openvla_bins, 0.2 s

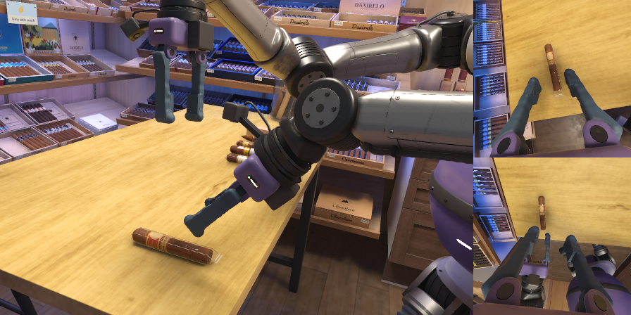R -81 -67 528, -5 98 18, 56 -12 82, 46. L -38 75 487, -69 57 45, 36 -27 89, 44. Camera 307, 9 -94 -32

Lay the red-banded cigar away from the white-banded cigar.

128 128 128 128 128 128 116 119 145 137 128 123 127 111
